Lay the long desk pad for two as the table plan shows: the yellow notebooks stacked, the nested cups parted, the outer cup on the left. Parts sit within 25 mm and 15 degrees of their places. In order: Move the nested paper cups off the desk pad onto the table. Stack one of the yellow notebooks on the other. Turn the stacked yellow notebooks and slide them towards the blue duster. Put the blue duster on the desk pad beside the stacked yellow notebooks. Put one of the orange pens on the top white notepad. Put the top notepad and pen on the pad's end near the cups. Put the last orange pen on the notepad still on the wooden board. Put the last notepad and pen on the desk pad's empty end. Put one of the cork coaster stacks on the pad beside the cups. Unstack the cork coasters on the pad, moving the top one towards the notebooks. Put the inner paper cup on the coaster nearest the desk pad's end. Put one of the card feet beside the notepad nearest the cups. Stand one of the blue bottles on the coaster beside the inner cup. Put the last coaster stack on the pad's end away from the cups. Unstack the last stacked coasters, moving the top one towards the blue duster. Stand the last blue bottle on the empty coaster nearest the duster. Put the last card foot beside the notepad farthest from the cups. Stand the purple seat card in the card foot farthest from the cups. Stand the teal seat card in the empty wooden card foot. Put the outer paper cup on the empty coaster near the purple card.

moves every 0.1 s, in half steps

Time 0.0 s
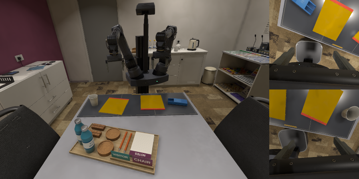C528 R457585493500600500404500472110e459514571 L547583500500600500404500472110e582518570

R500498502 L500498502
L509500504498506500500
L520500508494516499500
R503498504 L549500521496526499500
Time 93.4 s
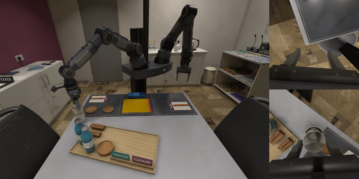C528 R402614417500600500437500577065e451515462 L599616504500600501407499536076e603485532

R502446506
R502458510
R506464528
R509470548
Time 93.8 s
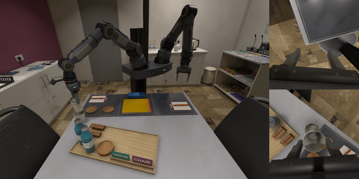C528 R403606420500600500436500577065e452508465 L599616504500600501407499536076e603485532

R517482568
R522498582
R525518578
R525538572
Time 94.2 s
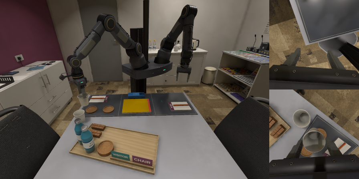C528 R407607436500600500436500577065e454498472 L599616504500600501407499536076e603485532

R522558560
R519572553
R515564535
R508550523
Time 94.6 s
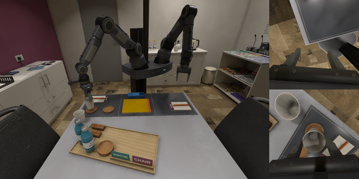C528 R411622446500600500437500577065e452500472 L599616504500600501407499536076e603485532

R503536509
R501526504
R501512502
hold
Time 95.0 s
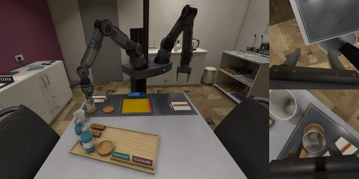C528 R411626446500600500436500577065e450504470 L599616504499600501407499536076e603485532

hold
hold
R501498502500500500521
hold
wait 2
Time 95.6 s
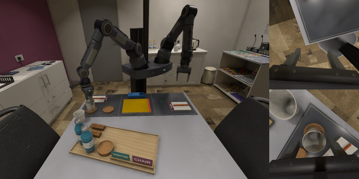C528 R411626446500600500437500577086e450504470 L599616504500600501407499536076e603485532

R501496502
R501484502
R502470499497496499507
R512462485497488499500
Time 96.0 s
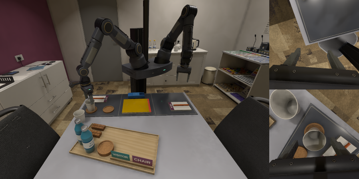C528 R411623446500600500436500576093e450502471 L599616504500600501407499536076e603485532

R522460466500478500500
R537464439499468503500
R550472417494462507500
R560492403492464507500
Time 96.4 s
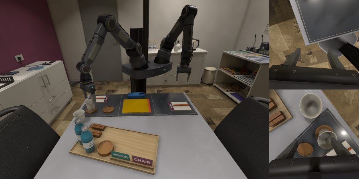C528 R419616433498600498420500560093e456498470 L599616504500600501407499536076e603485532

R560512397489468506500
R557534396489470504500
R549550403491472503500
R542562412491474503500
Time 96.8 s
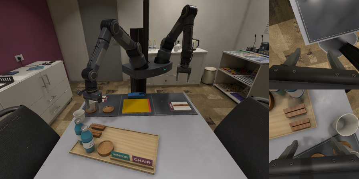C528 R431623411496599490409500541093e461506461 L599616504500600501407499536076e603485532

R534564424492476503500
R524552444496482501500
R514536463496488501500
R506516483
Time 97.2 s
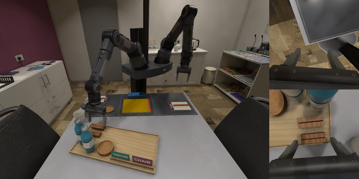C528 R436635397496599487404500527093e463519453 L599616504500600501407499536076e603485532

R501504497498498501500
hold
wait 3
R499496503
hold
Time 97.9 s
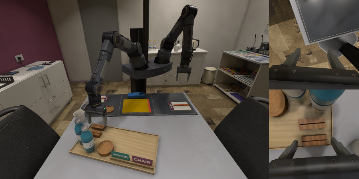C528 R436636396496599486404500526093e462520453 L599616504499600501407499536076e603485532

hold
hold
R501514502
R501530502
R501534502
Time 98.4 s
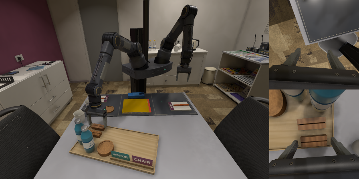C528 R436639396496599486404500526093e462523452 L599616504499600501407499536076e603485532

R501526502500500500500
R501514504
hold
hold
R501496502500500500469
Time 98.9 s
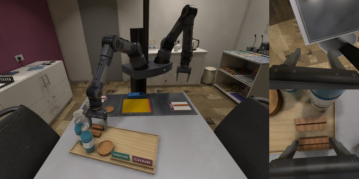C528 R436643397496599486404500526093e462526451 L599616504499600501407499536076e603485532

hold
hold
hold
hold
hold
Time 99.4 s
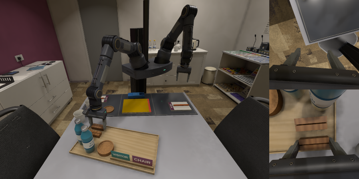C528 R436643396496599487404500526079e462526451 L599616504500600501407499536076e603485532

R501496502
R501486502
R501476504
R502468510500504500500
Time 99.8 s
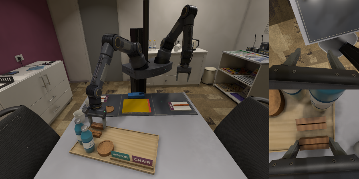C528 R437640397496599486404500527079e462524452 L599616504500600501407499536076e603485532

R501464521500510500500
R502462546500520500500
R506466574500532500500
R512470600500542500500
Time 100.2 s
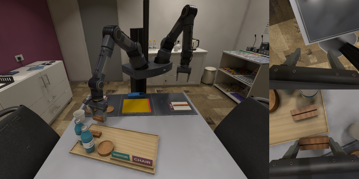C528 R437632408494599487410500544079e464513456 L599616504500600501407499536076e603485532

R516476618500546500500
R518482623500548500500
R519488625502548499500
R519494625502548499500
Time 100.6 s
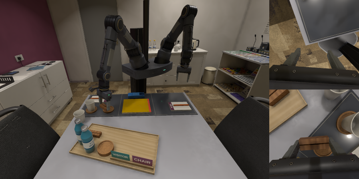C528 R441629434490599490431500573079e467500462 L599616504500600501407499536076e603485532

R519498625502548499500
R519502625500550500500
R519508621500550500500
R521520625502554499500
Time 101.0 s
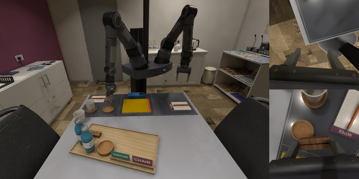C528 R445631461487599495464500593079e464495468 L599616504499600501407499536076e603485532

R520528618500554500500
R517534604500548500500
R513534582499540498500
R511532553501526497500
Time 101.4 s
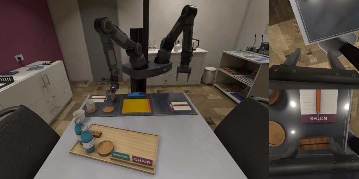C528 R449638481486599500497500600079e449502472 L599616504499600501407499536076e603485532

R507528530500514500500
R503524509500506500500
R501520504500502500514
R501512502
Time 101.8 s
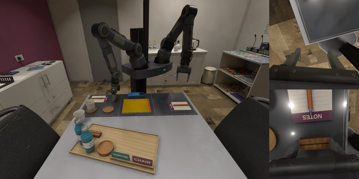C528 R449644483486599500501500600079e444509471 L599616504499600501407499536076e603485532

hold
hold
hold
hold
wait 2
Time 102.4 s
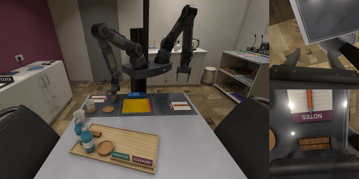C528 R449644483486599500501500600093e443510471 L599616504500600501407499536076e603485532

R501480502
R500462500500498500500
R497456492499492496500
R491456476499482492460
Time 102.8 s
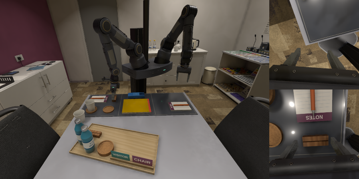C528 R449636482488599499497500600093e447502474 L599616504499600501407499536076e603485532

R485450448501466487460
R482442422503454484460
R482436406503450486460
R483436397503452490500
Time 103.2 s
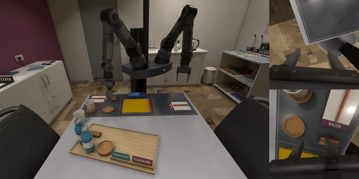C528 R445624463499600499464500593053e460490476 L599616504500600501407499536076e603485532

R487440390501456497500
R490444386499462503500
R493444383498466505500
R494448385496470506500
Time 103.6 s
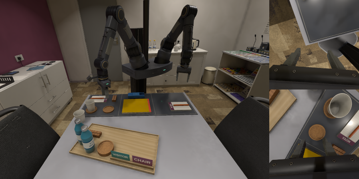C528 R443612438497600498439500579048e469487474 L599616504500600501407499536076e603485532

R493450383492472507500
R494454381491472510500
R495456378489474510500
R495458378487476511500
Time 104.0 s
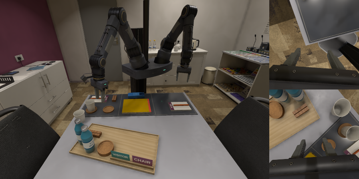C528 R441602411492599490424500565048e473490469 L599616504500600501407499536076e603485532

R494462374485476512500
R492470375483478511500
R487480373479480512500
R484490370477480513500
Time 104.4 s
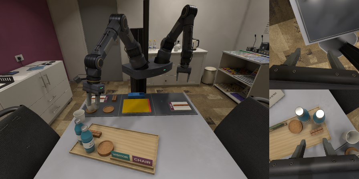C528 R439597383486596476414500552048e474499461 L599616504500600500407499536076e603485532

R481504375477482513500
R476516389477488513500
R480518418480492510500
R486514445483494506500
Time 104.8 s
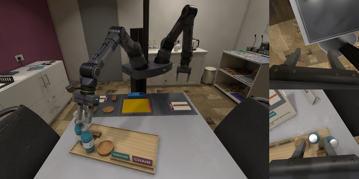C528 R435600361481590462410500544048e472515452 L599616504500600501407499536076e603485532

R493506475
R496500495
hold
hold
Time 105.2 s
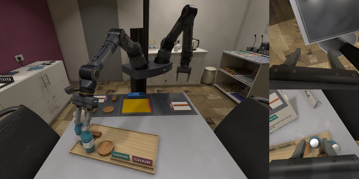C528 R434600359481589459410501543048e472517451 L599616504499600500407499536076e603485532

R501518502
R500536500
R499538503
R499528503
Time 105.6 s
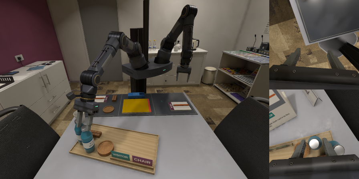C528 R434608358481589459410501543048e471521449 L599616504500600501407499536076e603485532

R500514504
hold
hold
R501496502
hold
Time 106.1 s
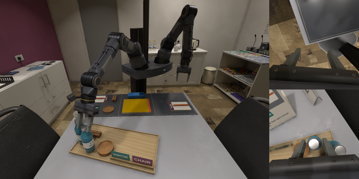C528 R434609358481589459410501543048e471522449 L599616504499600501407499536076e603485532

R501498502501500502462
R501498504
hold
hold
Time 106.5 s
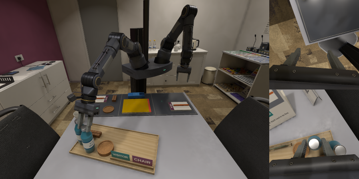C528 R434609359480589459410500543034e472522449 L599616504499600501407499536076e603485532

hold
hold
R501494502
R501484502
R501472504
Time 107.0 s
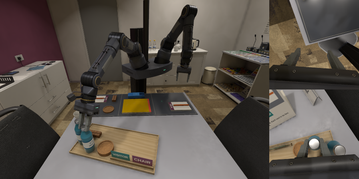C528 R434608358480589460410500543029e472522449 L599616503500600501407499536076e603485532

R507462506
R515456512
R530454523
R542454540498502501500
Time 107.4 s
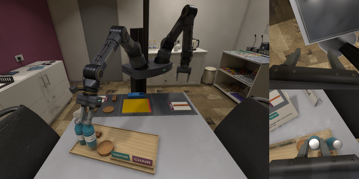C528 R439600362480589459410500543029e474514452 L599616504500600501407499536076e603485532

R544460562500504500500
R539466582
R523478598500502500500
R511484609500502500500
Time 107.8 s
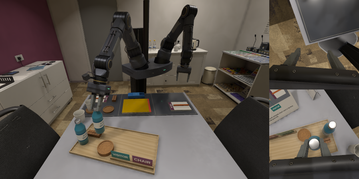C528 R446594380479589459411500545029e479496461 L599616504500600501407499536076e603485532

R501492619
R493496620502502499500
R486500618502504499500
R484502619
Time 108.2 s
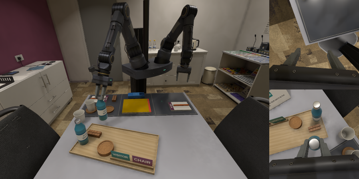C528 R444594405478589459412500547029e478484475 L599616504500600501407499536076e603485532

R485506616500502500500
R486510618500502500500
R489516615502504499500
R492520612502504499500
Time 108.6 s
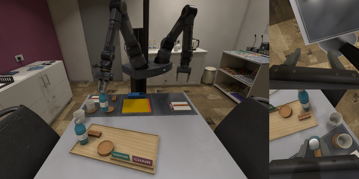C528 R441598430478589460413500549029e473477486 L599616504499600501407499536076e603485532

R502526597500504500500
R508530578500504500500
R510530550
R509528529502502499500
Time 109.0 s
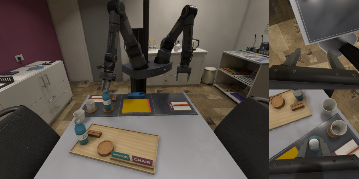C528 R442604444477589460414500551029e470477488 L599616504499600501407499536076e603485532

R505524513
R502522506
R501512504
hold
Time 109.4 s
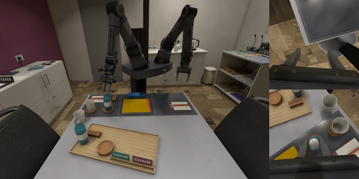C528 R443608445477589461414500551029e469480484 L599616504499600501407499536076e603485532

hold
hold
R501500502500500500519
hold
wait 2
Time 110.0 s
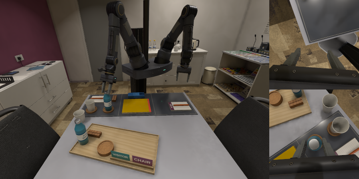C528 R443609445477589461414500551048e469481483 L599616504500600501407499536076e603485532

hold
hold
R499486503
R499466503
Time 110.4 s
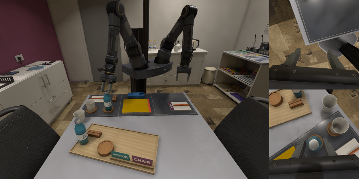C528 R443607444477589461414500551048e469480484 L599616504500600501407499536076e603485532

R503460503505496496500
R508468504515490490500
R518468498527486486500
R538452486534486483500
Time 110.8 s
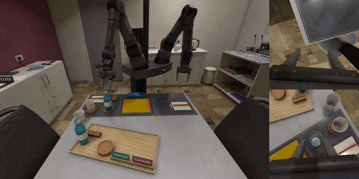C528 R446599444486595473410500544048e469475494 L599616504500600501407499536076e603485532

R558442472536486482500
R572442463535486485500
R568452464530488489500
R552466472524492491500
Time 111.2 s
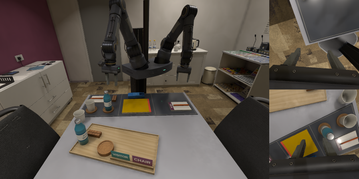C528 R459588436498600495407499536048e471474494 L599616504499600501407499536076e603485532

R530480484514496493500
R515490494
hold
hold
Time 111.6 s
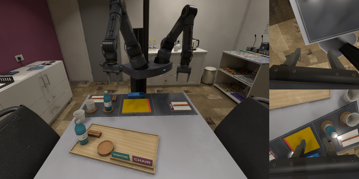C528 R462586434500600500406500535048e472475492 L599616504500600501407499536076e603485532

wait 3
R500500504
hold
R501500502
hold
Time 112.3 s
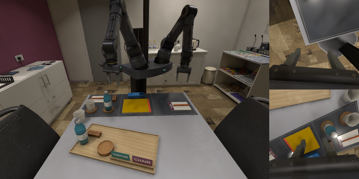C528 R462587434500600500406500535048e472475492 L599616504500600501407499536076e603485532

R501498502
hold
B501493505
B502481513
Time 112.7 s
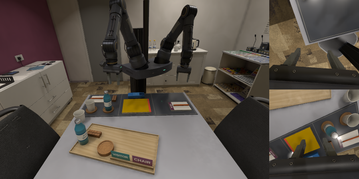C528 R463586433500600499406500534048e471475491 L598616504499600500406499535076e603485532

B503468521
B505456529
B506448535
B507442539
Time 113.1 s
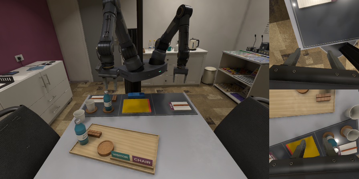C528 R460586414500600500403500525048e464475475 L588616497499600500404499527076e592485526

B508438542
B508440540
B507443539
B506448535
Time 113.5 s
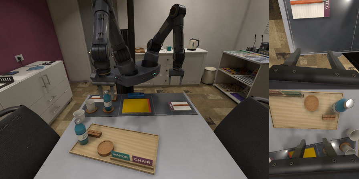C528 R459587389500600500401500513048e457475450 L577616487499600501401499515076e577485517

B505458528
B504469521
B502483512
hold
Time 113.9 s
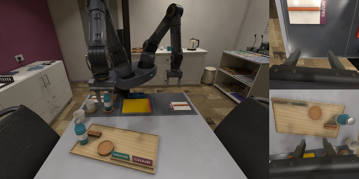C528 R460587378500600500400500508048e454475437 L573616482499600501400499510076e570485511

hold
hold
hold
R495518492 L516482499500490500500
